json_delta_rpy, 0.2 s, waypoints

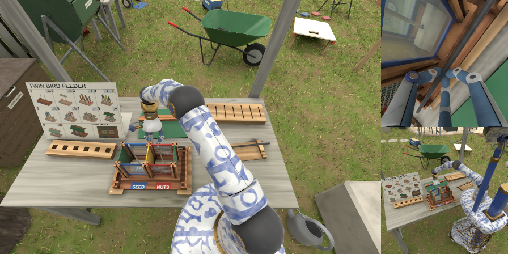R 432 327 862, -47 -1 -88, 88 -2 -47, 8, tips 0 -16 147, 9 6 145, -6 6 146. Base. Head 0 54. Camera 13 151 1594, 59 0 -81, 0 -100 0

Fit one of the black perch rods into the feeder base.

{"arm": {"position": {"x": 0.6, "y": -0.3, "z": -1.6}, "rotation": {"roll": 0.1, "pitch": -0.2, "yaw": 0.0}, "grip": 0.00, "thumb": {"thumb_x": 0.0, "thumb_y": 7.0, "thumb_z": -3.0}, "index": {"index_x": -1.2, "index_y": -2.7, "index_z": -1.0}, "middle": {"middle_x": 2.3, "middle_y": -5.9, "middle_z": -2.2}}, "base": {"forward": 0.1, "left": 0.0, "turn_left": 0.0}, "head": {"pan": 0.1, "tilt": 0.0}}
